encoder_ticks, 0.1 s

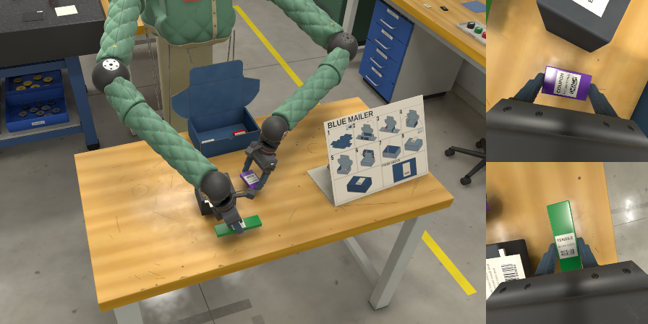R joints 79 25 -97 52 108 -66 -67, 1027 -180 48, 1 34 -94, 100 -3 0, 39. L joints 72 24 -88 84 83 -64 -25, 853 -53 49, 3 -34 -94, -99 -12 1, 84. Torso joints 712. Base. Camera 1864 -550 1177, -67 30 -68, 38 92 4
2952,2336,949,2642,3272,1299,1288,39,2869,2323,1047,2999,2988,1316,1760,84,712,0,0,2048

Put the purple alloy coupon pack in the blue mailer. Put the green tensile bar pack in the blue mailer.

2991,2369,939,2717,3277,1286,1335,33,2895,2340,1056,3047,3000,1289,1785,78,712,0,0,2048
